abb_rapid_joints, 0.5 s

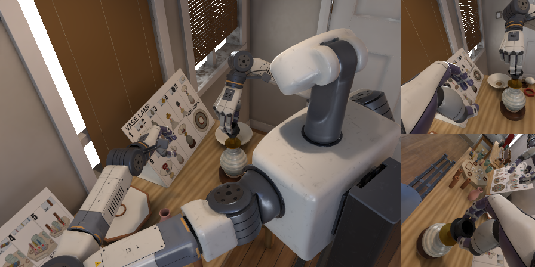R joints 54 33 -43 104 96 -97 -49, 450 -96 261, -2 0 -100, -36 93 1, 31, tips 15 23 124, 23 70 125, 6 68 125, -10 43 56, -22 42 51. L joints 76 79 -80 131 95 -26 23, 446 146 333, 1 -58 -81, -83 45 -33, 36, tips 15 -21 124, 24 -73 126, 6 -72 125, -10 -40 66, -21 -39 60. Torso joints 771. Base. Camera -247 485 1066, 62 -40 -67, -61 -79 -9
T_ROB_R: MoveAbsJ [53.8,33.5,-43.1,104.2,96.3,-96.6,-48.9], vmax, fine, tool0;
T_ROB_R: g_MoveTo 30.7;
T_ROB_R: Set_thumb [15.0,23.2,124.1];
T_ROB_R: Set_index [23.0,69.7,125.4];
T_ROB_R: Set_middle [5.7,68.2,125.3];
T_ROB_R: Set_ring [-10.3,42.8,55.9];
T_ROB_R: Set_little [-22.0,42.0,50.7];
T_ROB_L: MoveAbsJ [76.2,79.1,-79.7,130.9,94.6,-26.1,22.8], vmax, fine, tool0;
T_ROB_L: g_MoveTo 36.4;
T_ROB_L: Set_thumb [14.7,-21.0,124.1];
T_ROB_L: Set_index [24.2,-72.8,125.7];
T_ROB_L: Set_middle [6.1,-72.0,125.2];
T_ROB_L: Set_ring [-10.2,-40.3,66.2];
T_ROB_L: Set_little [-21.2,-39.3,59.7];
Set_torso [770.5];
Set_base [0.0,0.0,0.0];

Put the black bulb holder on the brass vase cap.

T_ROB_R: MoveAbsJ [52.8,33.4,-43.7,103.7,95.5,-96.1,-49.6], vmax, fine, tool0;
T_ROB_R: g_MoveTo 16.2;
T_ROB_R: Set_thumb [16.3,44.2,118.2];
T_ROB_R: Set_index [21.9,58.8,122.6];
T_ROB_R: Set_middle [6.3,58.5,121.6];
T_ROB_R: Set_ring [-10.7,42.5,55.5];
T_ROB_R: Set_little [-21.4,41.2,51.2];
T_ROB_L: MoveAbsJ [76.2,79.2,-79.7,130.9,94.6,-26.1,22.7], vmax, fine, tool0;
T_ROB_L: g_MoveTo 36.3;
T_ROB_L: Set_thumb [14.6,-20.4,124.3];
T_ROB_L: Set_index [24.2,-72.9,125.7];
T_ROB_L: Set_middle [6.1,-71.9,125.2];
T_ROB_L: Set_ring [-10.3,-40.3,65.7];
T_ROB_L: Set_little [-20.8,-39.3,59.8];
